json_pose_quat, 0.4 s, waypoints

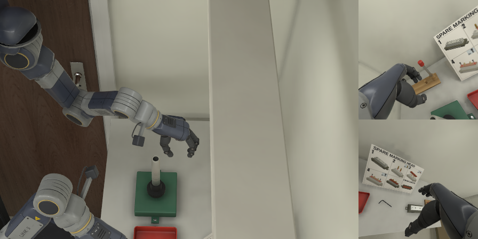R 566 -174 402, 0 0 -100, 100 0 0, 96, tips 15 -12 123, 21 106 124, 4 106 125, -13 107 122, -28 104 102. L 548 237 261, 17 1 -99, -89 -43 -16, 40, tips 16 -19 125, 24 -74 126, 7 -74 126, -10 -40 65, -21 -38 58. Base. Camera 918 -650 1664, -24 56 -79, 91 42 2
{"right": {"position": [0.566, -0.174, 0.402], "rotation": [0.001, -0.707, -0.707, 0.001], "gripper": 0.096, "thumb": [0.015, -0.012, 0.123], "index": [0.021, 0.106, 0.124], "middle": [0.004, 0.106, 0.125], "ring": [-0.013, 0.107, 0.122], "little": [-0.028, 0.104, 0.102]}, "left": {"position": [0.548, 0.237, 0.261], "rotation": [0.048, -0.843, 0.531, -0.071], "gripper": 0.040, "thumb": [0.016, -0.019, 0.125], "index": [0.024, -0.074, 0.126], "middle": [0.007, -0.074, 0.126], "ring": [-0.010, -0.040, 0.065], "little": [-0.021, -0.038, 0.058]}, "base": [0.000, 0.000, 0.000]}

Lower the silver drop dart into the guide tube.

{"left": {"position": [0.700, 0.289, 0.255], "rotation": [0.000, -0.893, 0.450, -0.005], "middle": [0.007, -0.075, 0.126], "ring": [-0.010, -0.041, 0.066], "little": [-0.021, -0.039, 0.060]}}
